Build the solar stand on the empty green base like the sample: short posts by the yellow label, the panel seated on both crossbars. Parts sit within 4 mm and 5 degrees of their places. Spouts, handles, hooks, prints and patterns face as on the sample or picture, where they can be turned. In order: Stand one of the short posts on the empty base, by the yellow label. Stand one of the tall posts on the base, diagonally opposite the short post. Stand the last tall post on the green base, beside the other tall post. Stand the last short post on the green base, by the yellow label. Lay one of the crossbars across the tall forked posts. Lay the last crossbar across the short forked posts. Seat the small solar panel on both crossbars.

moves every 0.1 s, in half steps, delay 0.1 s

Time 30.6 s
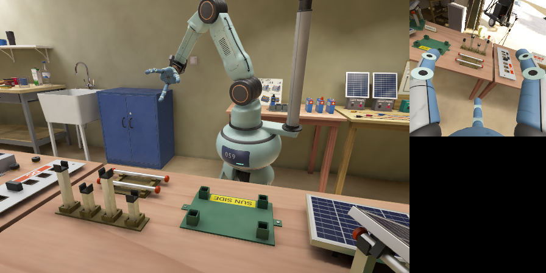C518 R448521506482533407407524527142t500418647i571541647m429541647e505441519

hold
B495500500
B482500500
B467500500
B459500500
B461500500
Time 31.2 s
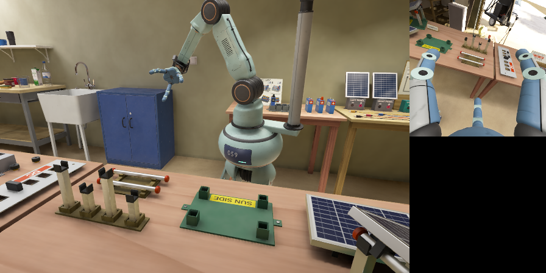C518 R454521516482533407407524527142t500418647i571541647m429541647e512441529

B475500501
hold
hold
hold
hold
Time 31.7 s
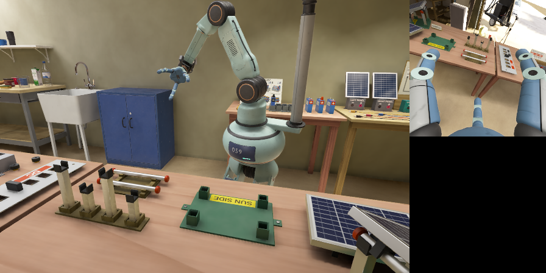C518 R458521520482534407407524527142t500418647i571541647m429541647e515441534

hold
hold
hold
hold
hold
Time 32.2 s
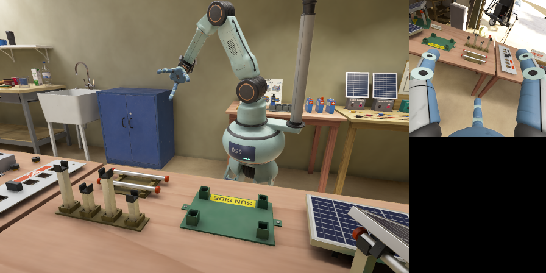C518 R458521521482533407407524527142t500418647i571541647m429541647e515441534

R502506481506506496500t500509500i492495500m508495500
R505512460513512495500t500512500i490494500m510494500
R510516436520516494500t500511500i491495500m509495500
R513520420526518492500t500508499i491495499m509495499
R513522409530518492500t500506500i491495500m509495500
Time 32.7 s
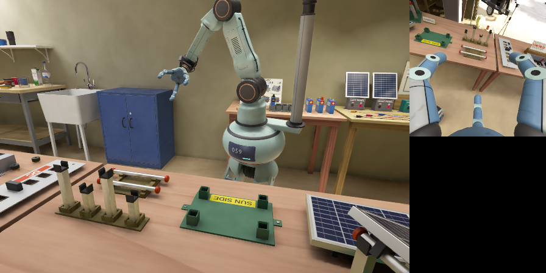C518 R459525509475547415411524540119t500432647i558534647m441534647e525436522

R515524406531516495500t500505500i491495500m509495500
R515524406528514497500t500506500i490494500m510494500
R517524406525512498500t500507500i490494500m510494500
R517524406522510499500t500508500i490494500m510494500
R515526406520508500500t500508500i490494500m510494500
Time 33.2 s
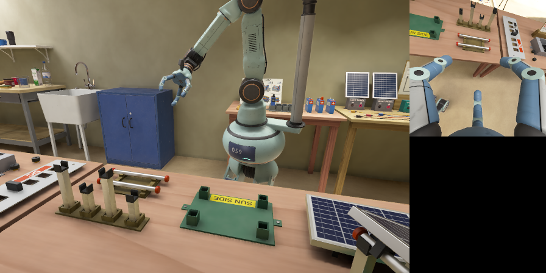C518 R463532484466567434418514556089t500443647i544525647m456525647e547433509

R513526405515506500500t500508500i490494500m510494500
R514528403513506500500t500508500i489494500m511494500
R516526404513506500500t500509500i490494500m510494500
R518524405513508500500t500512500i495497500m505497500
R518524403511510501500t500512500i496498500m504498500
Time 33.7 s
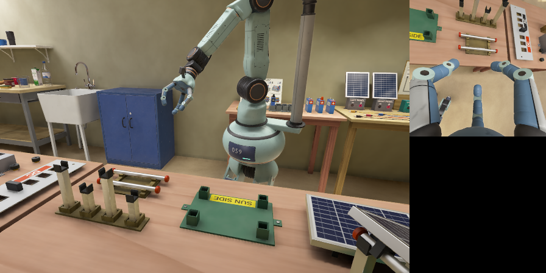C518 R467540459462575446422506563058t500457647i529517647m471517647e551432511

R516526404511510501500i499499500m501499500
R516528404511512501500t500508498i487493496m513493496
R514528403512514503500t500504500i499500500m501500500
R516528399510518507500t500510497i489494496m511494496
R515528395510520507500t500501500i505503501m495503501
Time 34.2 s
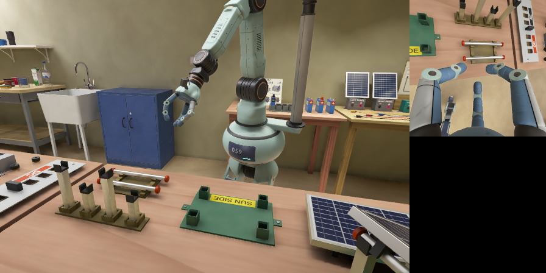C518 R471547433454579460431496573038t500470646i522513645m478513645e541435502

R516528393508524510500t500498501
R517530396509528513500i507504502m493504502
R515530397506530516500
R515532397505534518500
R512534398502536521500
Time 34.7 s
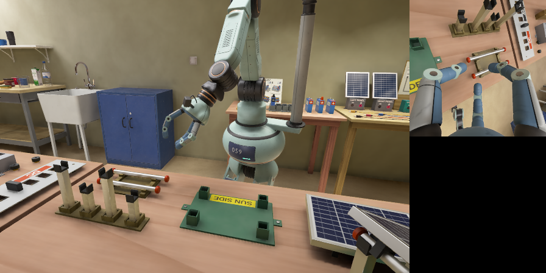C518 R475555405436575482455483588047t500468647i527516646m473516646e534447475

R512536398496540522500
R509538399493544525500
R507538400488548525500
R500540405482548525500
R494538413478548523500
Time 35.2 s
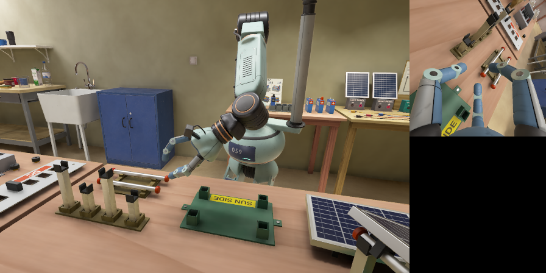C518 R477565379419559508499485599047t500468647i527516646m473516646e537477443

R486536434478540519500
R478532457481528513500
R471524482488516508500
R470518497496506505500
R482510501
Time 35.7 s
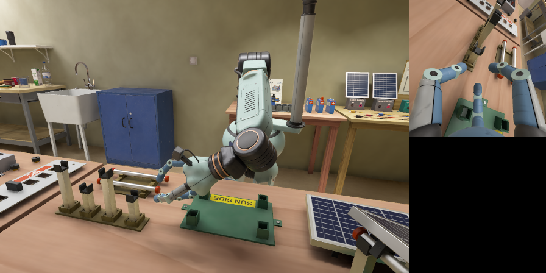C518 R471573369417552521524499597047t500468647i527516646m473516646e536501433

R491504500
hold
hold
hold
R486510502
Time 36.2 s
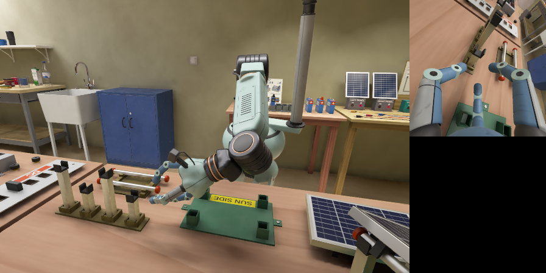C518 R470573369417552521524499597047t500468647i527516646m473516646e535501433

R469520505
R455526506497500501500
R451528506
R452530509
R458526509
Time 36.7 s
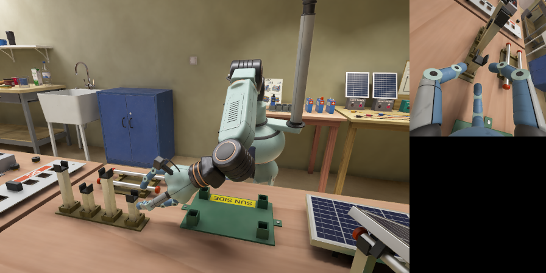C518 R459580371417552520524500597047t500468647i527516646m473516646e530507433

R465522508
R476514504
R488508503
hold
hold
